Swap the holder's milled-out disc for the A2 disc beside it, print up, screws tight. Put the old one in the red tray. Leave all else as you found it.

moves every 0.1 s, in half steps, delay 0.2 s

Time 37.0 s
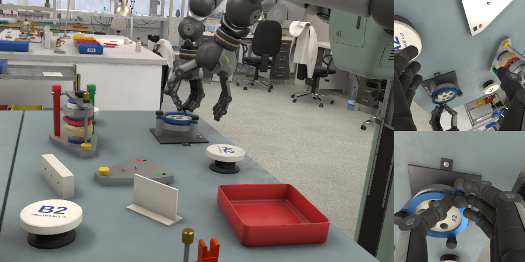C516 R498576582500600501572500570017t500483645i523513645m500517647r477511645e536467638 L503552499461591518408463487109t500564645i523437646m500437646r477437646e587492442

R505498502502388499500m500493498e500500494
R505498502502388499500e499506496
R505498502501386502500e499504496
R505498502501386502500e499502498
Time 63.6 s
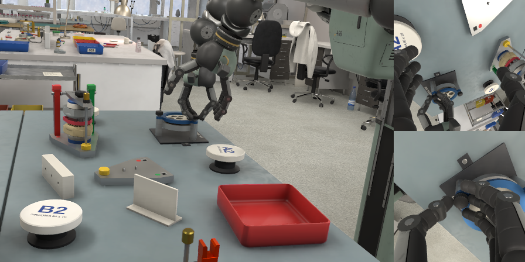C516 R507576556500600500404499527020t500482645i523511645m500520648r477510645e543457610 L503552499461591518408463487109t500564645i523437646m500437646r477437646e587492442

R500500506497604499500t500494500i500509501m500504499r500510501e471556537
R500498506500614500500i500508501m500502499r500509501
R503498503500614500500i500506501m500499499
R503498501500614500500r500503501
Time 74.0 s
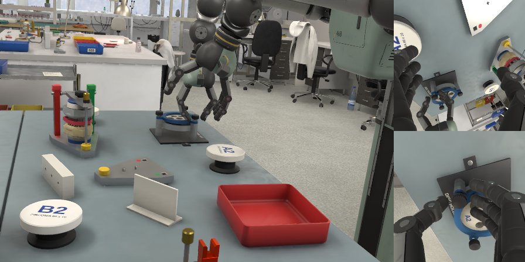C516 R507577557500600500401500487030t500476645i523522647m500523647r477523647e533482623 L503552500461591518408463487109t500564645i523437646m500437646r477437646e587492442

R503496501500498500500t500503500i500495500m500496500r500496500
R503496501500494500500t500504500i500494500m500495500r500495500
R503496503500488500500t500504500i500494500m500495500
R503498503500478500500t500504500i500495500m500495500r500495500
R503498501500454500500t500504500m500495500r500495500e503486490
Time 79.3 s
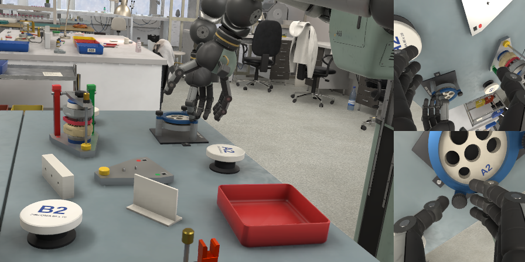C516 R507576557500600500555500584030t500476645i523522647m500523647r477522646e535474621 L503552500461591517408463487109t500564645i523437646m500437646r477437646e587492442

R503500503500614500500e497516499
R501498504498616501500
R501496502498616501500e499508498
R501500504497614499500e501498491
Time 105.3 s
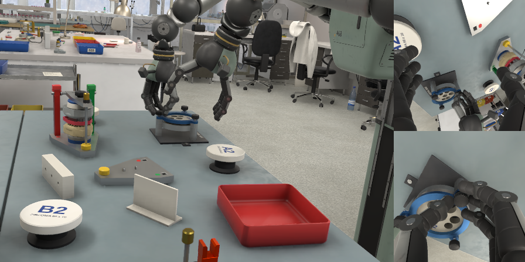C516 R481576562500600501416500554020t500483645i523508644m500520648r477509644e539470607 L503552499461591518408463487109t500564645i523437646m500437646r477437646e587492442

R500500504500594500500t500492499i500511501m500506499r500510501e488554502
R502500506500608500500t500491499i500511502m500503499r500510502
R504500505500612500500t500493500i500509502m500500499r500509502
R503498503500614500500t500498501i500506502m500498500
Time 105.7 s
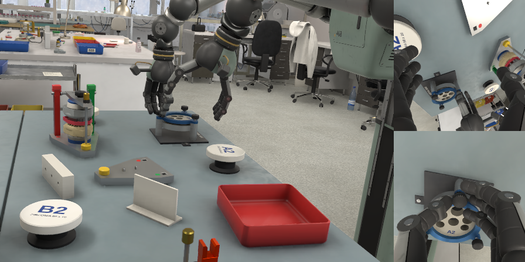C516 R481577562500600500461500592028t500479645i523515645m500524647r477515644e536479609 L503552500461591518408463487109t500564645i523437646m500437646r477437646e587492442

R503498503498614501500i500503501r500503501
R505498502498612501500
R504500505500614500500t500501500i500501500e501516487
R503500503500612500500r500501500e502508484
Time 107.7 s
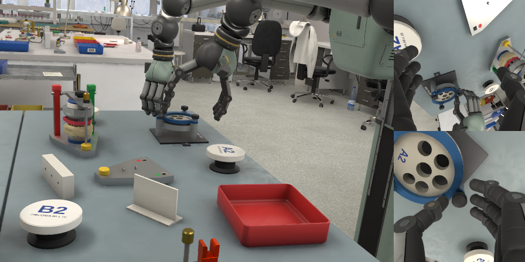C516 R481576562501600500434501425030t500475645i523523647m500523647r477523646e535485610 L503552499461591518408463487109t500564645i523437646m500437646r477437646e587492442

R503498503498612501500
R503496503498600501500
R504500505500558500500
R504500505500518500500
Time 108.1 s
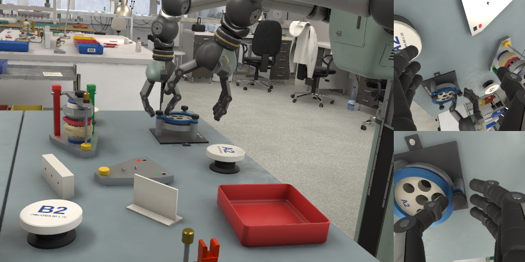C516 R481576562500600500400500499030t500475645i523523647m500523647r477523646e535487610 L503552499461591518408463487109t500564645i523437646m500437646r477437646e587492442

hold
R503498503
hold
hold
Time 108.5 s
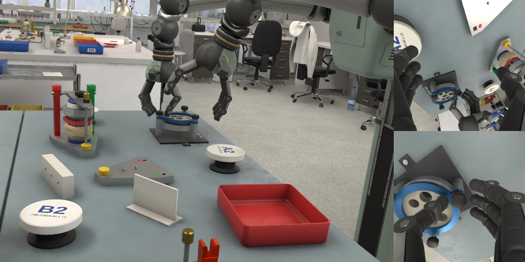C516 R481577562500600500401500515030t500475645i523523647m500523647r477523646e535488610 L503552499461591518408463487109t500564645i523437646m500437646r477437646e587492442

R505498502500498500500t500503500i500497500m500497500r500498500e503496490
R506498504500494500500t500505500i500495500m500494500r500495500
R506496504499488498500t500505500i500495500
R506498504499478498500t500505500i500495500m500494500r500495500
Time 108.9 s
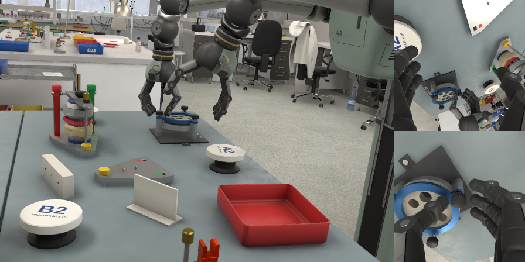C516 R481577562500600501401500513028t500476645i523521647m500522647r477522646e535487610 L503552499461591518408463487109t500564645i523437646m500437646r477437646e587492442

R505498502500456500500t500505500i500495500r500495500
R505498502500430500500t500506498i500497499m500496498r500498499
R505498502500408500500t500513495i500495498m500492497r500495498
R504498500500394500500t500513494i500495498m500491497r500495498e505480490
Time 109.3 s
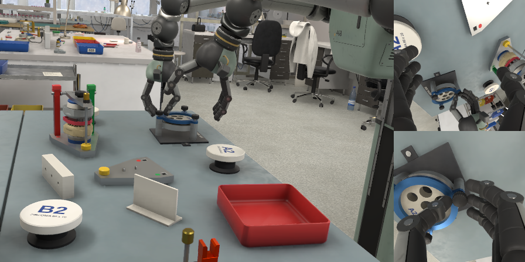C516 R481576562501600501401501488019t500481645i523516647m500518647r477516646e535485610 L503552500461591518408463487109t500564645i523437646m500437646r477437646e587492442

R504498500500388500500t500513494i500495498m500490496
R504496500500388500500t500511495i500497499
R506496498500388500500t500512495i500497499m500487496r500497499
R506496498500386500500e505490490
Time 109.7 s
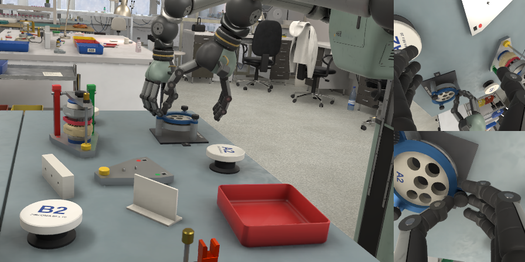C516 R481577562501600501438501421016t500485644i523510644m500519647r477511645e536480610 L503552500461591517408463487109t500564645i523437646m500437646r477437646e587492442

R508496499500386500500e503502490
R508498499499386498500t500511496e501510491
R508498499499386498500e502506489
R511498500500386500500t500510496m500488496e503504486
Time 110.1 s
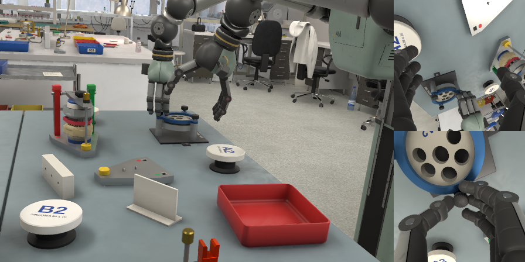C516 R480577562501600500528500404016t500484644i523508644m500518647r477509644e536478609 L503552499461591518408463487109t500564645i523437646m500437646r477437646e587492442

R511498502500386500500i500501501m500489497r500501501e502508489
R510498503500388500500t500510496m500490497e501510491
R510498503500386500500e500512494
R510498505500386500500t500510496i500501500m500491497r500501500e502508489
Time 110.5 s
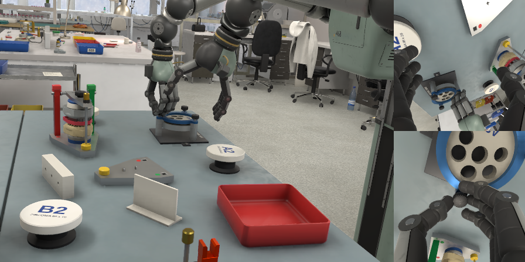C516 R480576562501600500586499449016t500483644i523509644m500517647r477510644e536478609 L503552499461591518408463487109t500564645i523437646m500437646r477437646e587492442

R508498505502386499500t500509496e502504493
R508498505501388502500t500509497m500492498r500501500e500506496
R507498506500388500500e500506496
R507498506500388500500t500511496e502506489
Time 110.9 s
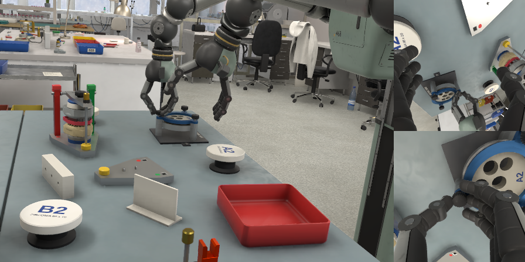C516 R481576561501600501595499532017t500483645i523510645m500517647r477511645e536478609 L503552499461591518408463487109t500564645i523437646m500437646r477437646e587492442

R506498504501388502500m500492497e502506489
R504498505501388502500e501508491
R505498507500390500500t500510496e500506496
R505498507500388500500t500509497e500506496
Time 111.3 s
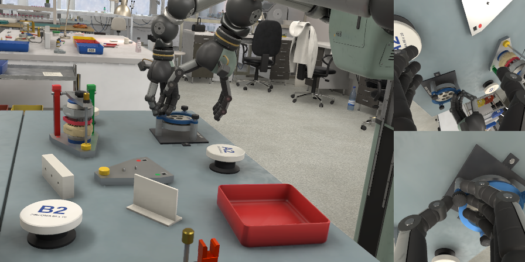C516 R481576562501600501539499592016t500483645i523510645m500517647r477511645e537478609 L503552499461591518408463487109t500564645i523437646m500437646r477437646e587492442

R504498505500386500500t500508497e501510491
R504498505500388500500i500501500
R504498505500388500500
R503498503501396502500
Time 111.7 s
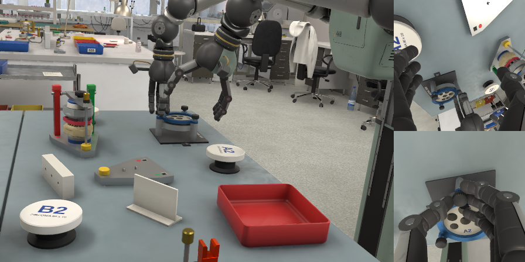C516 R481576562501600500458500591017t500484644i523510645m500518647r477511645e537477609 L503552499461591518408463487109t500564645i523437646m500437646r477437646e587492442

R503498503500434500500
R503498503498476501500
hold
hold
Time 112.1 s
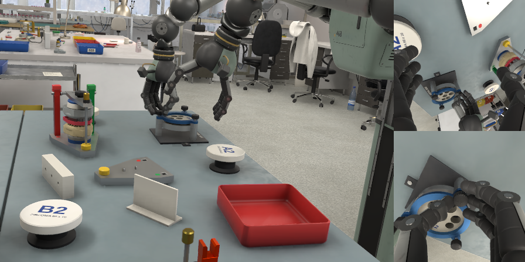C516 R481576562501600501413500550017t500484644i523511645m500518647r477511645e538473608 L503552499461591518408463487109t500564645i523437646m500437646r477437646e587492442

hold
hold
R503498501
Ri500499500m500489496
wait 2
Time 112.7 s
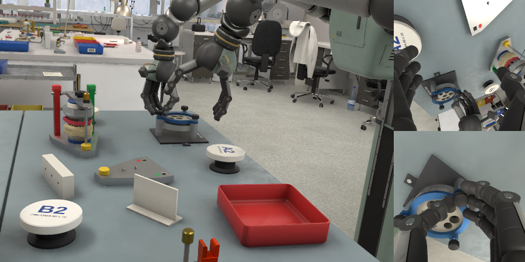C516 R481576562501600500413500550017t500484644i523510645m500518647r477511645e538473608 L503552500461591518408463487109t500564645i523437646m500437646r477437646e587492442

R501498502500502500500t500504499m500494499
R501498502500506500500t500501500i500501500m500500501
R501498502500512500500t500499500m500501500
R501498502500522500500i500502500r500501500
R501500502500544500500t500499499i500502500m500501499r500502500
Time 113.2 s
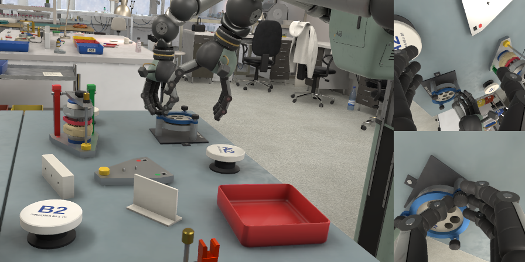C516 R481576562501600501416500554019t500483645i523511645m500519648r477511645e538474608 L503552499461591518408463487109t500564645i523437646m500437646r477437646e587492442

R501500502500570500500t500499499i500503500r500503500
R501498504500594500500t500495500i500506501m500505500r500506501
R502498506498608501500t500493500i500508501r500508501
R504498505498614501500i500508501m500503499r500508501
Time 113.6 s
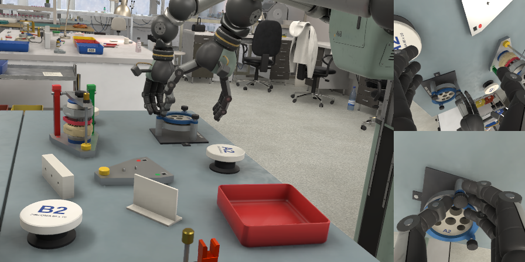C516 R481576562501600501460500592024t500480644i523515645m500522647r477515645e537477608 L503552499461591518408463487109t500564645i523437646m500437646r477437646e587492442

R504500505500616500500t500497500i500506501m500500499r500506501
R503498503500618500500
R503498503500614500500
R503500503500614500500
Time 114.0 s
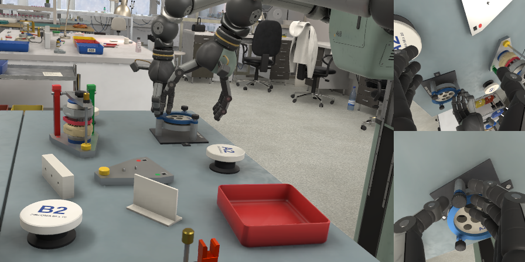C516 R481576562500600500535499594030t500476644i523521646m500523646r477521646e536483609 L503552500461591517408463487109t500564645i523437646m500437646r477437646e587492442

R505500502498614501500e505512490
R503498503498616501500e502500493
R504498505498616501500e505500492
R506500504500616500500e504508488
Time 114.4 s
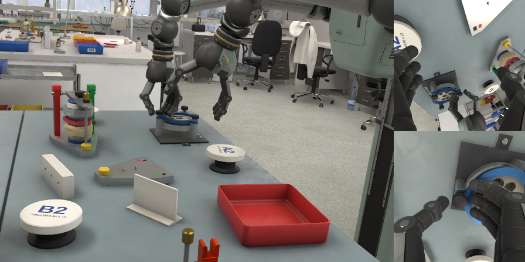C516 R481576562500600500594500534030t500476644i523522646m500523646r477522646e535485609 L503552499461590518408463487109t500564645i523437646m500437646r477437646e587491442

R503494503500616500500e503506486
R505500502498614501500e502508489
R503498503498614501500e500506494 Le496498501
R504500505498616501500e505502492
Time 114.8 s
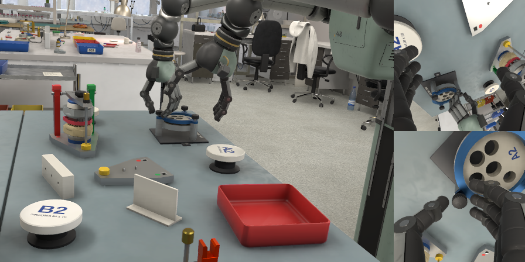C516 R481576562501600501587500451030t500476644i523522646m500523646r477522646e535486609 L503552499461591518408463487109t500564645i523437646m500437646r477437646e587491442

R503500503498616501500e503504492
R501494502498616501500e503502490
R506498504497618499500e502508493
R506500504498614501500e502510493
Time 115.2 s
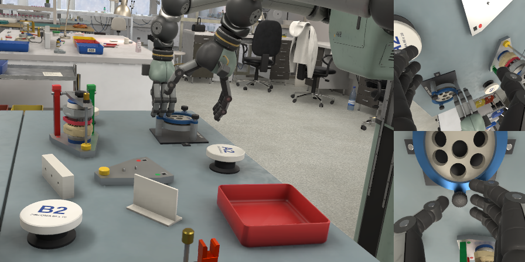C516 R480576562500600501518501402030t500476644i523522646m500523646r477522646e536485609 L503552499461591518408463487109t500564645i523437646m500437646r477437646e587492442

R504498505500614500500e502504489 Le496500501
R504500505498616501500e503504490
R505500502498616501500e504506494 Le494508502
R503496503498616501500e505500492
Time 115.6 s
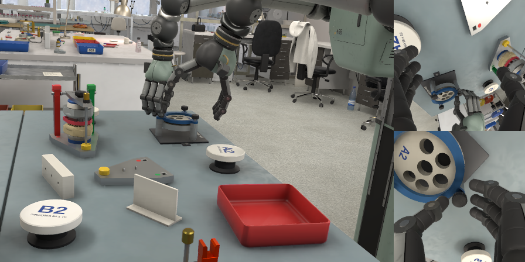C516 R481577562501600501437501423030t500476644i523522646m500523646r477522646e535486609 L503552499462591517408463487109t500564645i523437646m500437646r477437646e587491442

R505500502498614501500
R501494502498614501500e499512492
R504498505497610499500
R504500505500568500500
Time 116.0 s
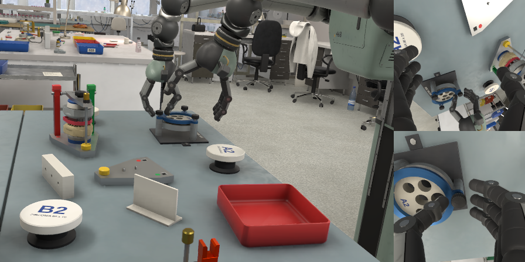C516 R481576562500600500400500498030t500476644i523522646m500523646r477522646e535487609 L503552499461591518408463487109t500564645i523437646m500437646r477437646e587492442

R504500505500522500500
R505498502500504500500
hold
Rt500501500i500499500m500499500r500499500
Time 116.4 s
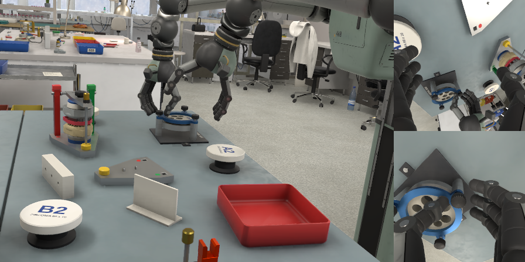C516 R481576562501600501404501529030t500476644i523522646m500523646r477522646e535488609 L503552499461591518408463487109t500564645i523437646m500437646r477437646e587492442

R503498503500496500500t500504500i500496500m500495500r500496500
R503498503500494500500
R506498504500488500500t500504500i500496500m500495500r500496500
R506498504500478500500t500504500i500496500m500495500r500496500
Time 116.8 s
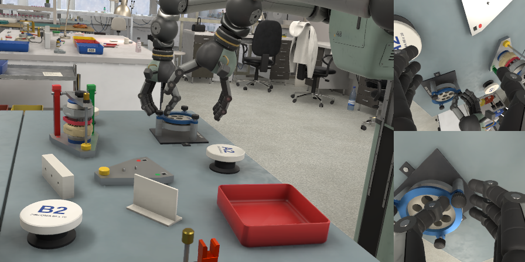C516 R481576562501600501404501526024t500478644i523519646m500520646r477519646e536488608 L503552499461591518408463487109t500564645i523437646m500437646r477437646e587492442

R505498502500454500500t500504500i500496500m500495500r500496500e502486493
R505498502500430500500t500504500m500499500
R505498502500408500500t500509497i500496499m500495498r500496499
R505498502499392498500t500519491i500492496m500488495r500492496
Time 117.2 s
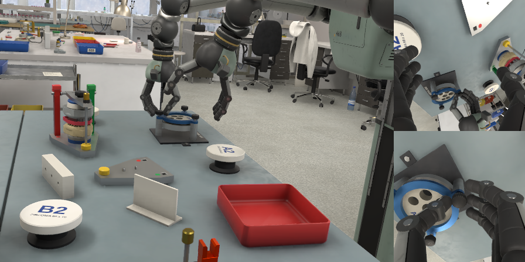C516 R481576562501600501400501494019t500481645i523515646m500518647r477515646e536485609 L503552500461591518408463487109t500564645i523437646m500437646r477437646e587492442

R503498503500390500500t500522489i500490496m500485494r500490496
R503496501498388501500t500517492i500494498m500487495r500494498
R503496501498388501500i500497500m500485495r500497500
R502496499500386500500t500514494e509474484
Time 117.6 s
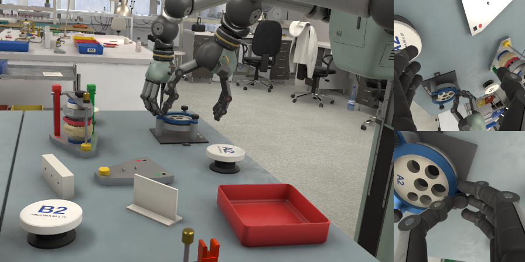C516 R481577562501600500445501417016t500485643i523506643m500518647r477506643e536481610 L503552500461591517408463487109t500564645i523437646m500437646r477437646e587492442

R504496499500384500500t500513495e508482482
R504496499500382500500t500512496i500501501m500486496r500501501e504498488
R506496498500384500500t500511496i500502501m500487496r500502501e502504493
R506496500500384500500t500510496i500503501m500489497r500503501e502506489
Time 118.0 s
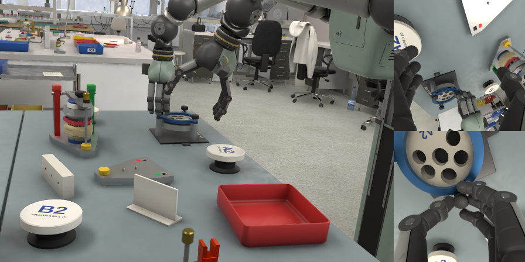C516 R481577562501600501518500402016t500484644i523506643m500518647r477506643e537477609 L503552499461591518408463487109t500564645i523437646m500437646r477437646e587492442

R506496500500386500500t500508497i500503501m500491498r500503501e501508491
R506498500500386500500t500507498i500503501m500492498r500503501e501508491
R506498500500384500500t500506498e501510491
R507498502500382500500i500502501r500502501e502504493
